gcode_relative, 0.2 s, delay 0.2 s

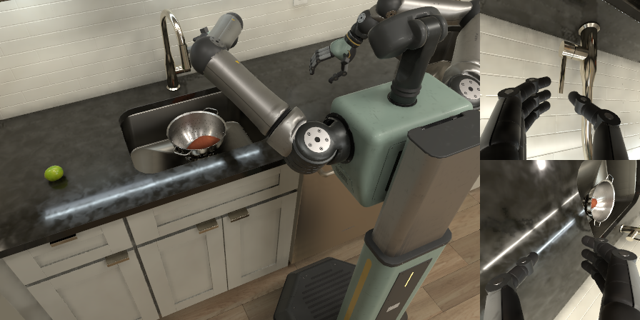R 509 -93 1067, 25 46 -85, 40 75 53, 70, tips 0 -44 145, 23 42 146, 0 43 147, -23 43 147. L 827 289 1101, 82 28 -50, -32 95 0, 27, tips 0 23 144, 23 -23 146, 0 -22 146, -23 -23 146. Camera -511 662 1855, 66 -27 -70, -40 -92 -2

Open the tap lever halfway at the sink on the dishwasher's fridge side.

T1 G91 G1 X0.1 Y0.1 Z0.0 A0.0 B0.0 C0.0 S69.9
T2 G91 G1 X13.6 Y4.7 Z-7.9 A0.0 B0.0 C0.0 S21.5
T2 M100 (thumb) 0.0 2.1 0.9
T2 M100 (middle) 0.0 -0.2 0.4
T2 M100 (ring) 0.0 1.0 0.0
